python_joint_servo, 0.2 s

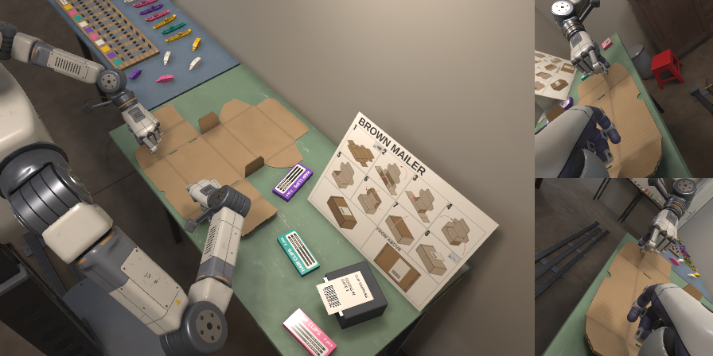R joints 15 50 -44 109 84 -54 -60, 375 -136 818, 1 16 -99, 4 99 16, 29, tips 17 15 107, 16 76 107, 6 44 74, -10 40 66, -21 39 59. L joints 35 58 -72 109 95 -39 -61, 375 139 817, 1 -16 -99, -4 99 -16, 30, tips 16 -15 107, 16 -77 107, 6 -43 74, -10 -40 66, -21 -39 59. Torso joints 761. Base. Camera 59 -784 1927, 38 45 -81, 76 -65 0
right.servo_j([0.260, 0.866, -0.774, 1.899, 1.472, -0.945, -1.053])
right.gripper.move(0.029)
right.move_thumb(0.017, 0.015, 0.107)
right.move_index(0.016, 0.076, 0.107)
right.move_middle(0.006, 0.044, 0.074)
right.move_ring(-0.010, 0.040, 0.066)
right.move_little(-0.021, 0.039, 0.059)
left.servo_j([0.607, 1.007, -1.249, 1.899, 1.651, -0.677, -1.059])
left.gripper.move(0.030)
left.move_thumb(0.016, -0.015, 0.107)
left.move_index(0.016, -0.077, 0.107)
left.move_middle(0.006, -0.043, 0.074)
left.move_ring(-0.010, -0.040, 0.066)
left.move_little(-0.021, -0.039, 0.059)
torso.move(0.761)
base.move(0.000, 0.000, 0.000)

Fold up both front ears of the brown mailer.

right.servo_j([0.291, 0.831, -0.791, 1.925, 1.435, -0.961, -0.982])
right.gripper.move(0.023)
right.move_thumb(0.015, 0.021, 0.104)
right.move_ring(-0.010, 0.040, 0.067)
left.servo_j([0.636, 0.971, -1.257, 1.925, 1.600, -0.688, -0.969])
left.gripper.move(0.023)
left.move_thumb(0.015, -0.021, 0.105)
left.move_ring(-0.010, -0.041, 0.066)
